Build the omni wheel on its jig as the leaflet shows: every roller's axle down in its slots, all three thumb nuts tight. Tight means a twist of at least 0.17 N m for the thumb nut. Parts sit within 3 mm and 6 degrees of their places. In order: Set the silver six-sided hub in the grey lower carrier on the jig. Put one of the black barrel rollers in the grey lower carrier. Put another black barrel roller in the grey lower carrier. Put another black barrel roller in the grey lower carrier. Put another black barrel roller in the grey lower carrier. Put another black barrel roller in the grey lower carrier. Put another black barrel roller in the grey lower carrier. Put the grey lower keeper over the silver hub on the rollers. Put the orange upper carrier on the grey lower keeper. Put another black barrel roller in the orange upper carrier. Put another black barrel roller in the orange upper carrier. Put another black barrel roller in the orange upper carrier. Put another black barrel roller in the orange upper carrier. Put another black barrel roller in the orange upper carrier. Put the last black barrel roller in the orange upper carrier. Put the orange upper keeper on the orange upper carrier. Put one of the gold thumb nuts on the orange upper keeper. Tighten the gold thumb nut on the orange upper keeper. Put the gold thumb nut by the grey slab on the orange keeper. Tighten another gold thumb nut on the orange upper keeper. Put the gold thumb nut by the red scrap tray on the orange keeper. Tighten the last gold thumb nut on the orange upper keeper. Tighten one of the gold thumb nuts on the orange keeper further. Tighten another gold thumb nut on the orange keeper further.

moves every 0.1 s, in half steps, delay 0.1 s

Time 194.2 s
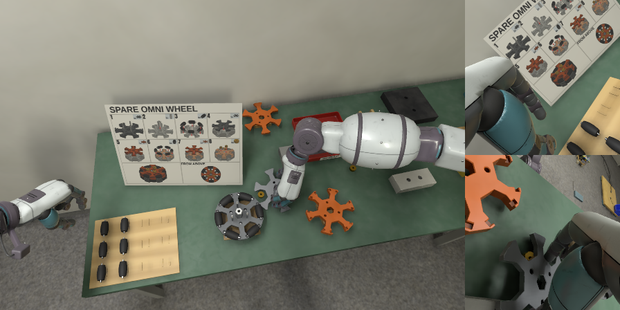C559 R532721344473593526481521404056t521506653i521610655m509554593e651641325 L391677310500600501468501405014t522466653i523418655m509446593e394631174

hold
hold
R500502500499500502500
Rt500501500
R500500500499500502500t500504500i500497500
hold
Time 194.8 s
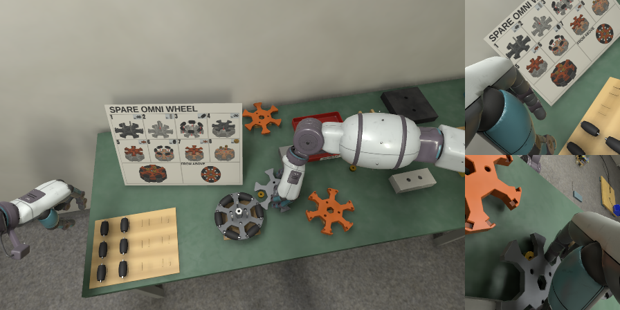C559 R532721344472593525481520404056t522506653i521610655m509554593e651642325 L391677310500600501468501405014t522466653i523418655m509446593e394631174

Rt500504500i500497500
Rt500504500i500497500
Rt500504500i500497500
Rt500504500i500497500
Rt500501500i500499500
Rt500507500i501493500m500500498
Rt500513499i501487499m500499496
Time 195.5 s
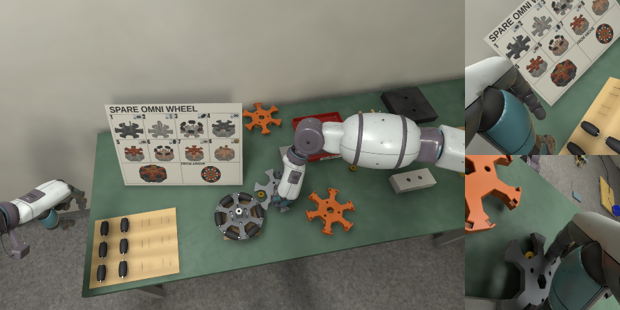C559 R532721344472593525480520404048t522512653i521606655m509554593e652642325 L391677310500600501468501405014t522466653i523418655m509446593e394631174

Rt500515499i501485499
Rt501516499i501484499m500500496
Rt501517499m500500496
Rm500500496
Rm500500496
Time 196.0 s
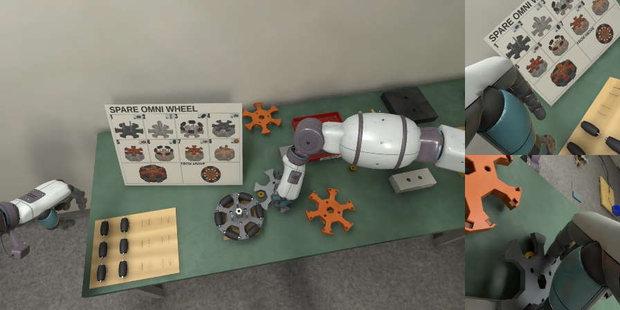C559 R532721344472593525480520404045t522513653i521604655m509554586e651642325 L391677310500600501468501405014t522466653i523418655m509446593e394631174

hold
Ri502484499m500500496
hold
Rm500501497
R502498501
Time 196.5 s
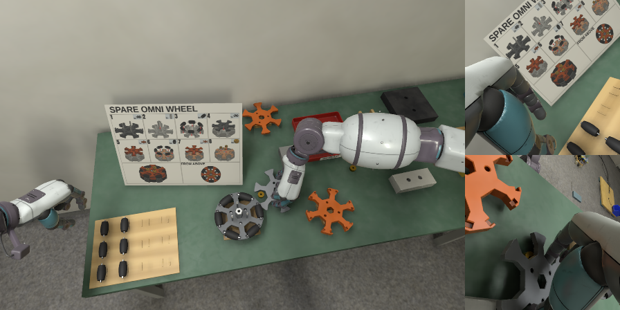C559 R532721344472593525480520404045t522513653i522604655m509554580e651642325 L391677310500600501468501405014t522466653i523418655m509446593e394631174

R505484503496500502500
R509468505492500505500
R512462507489500510500e518498494
R513466510487500513500e524502491
R509480508490500508500
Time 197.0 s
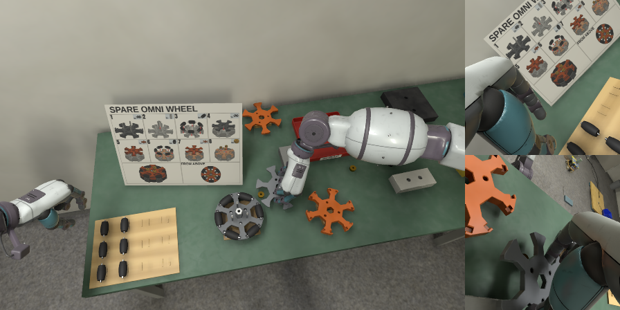C559 R533715345468593519480513403046t522513653i522604655m509555579e654641324 L391677310500600501468501405014t522466653i523418655m509446593e394631174

R502492504
hold
hold
R496476495498500503500
R489452491499500506500
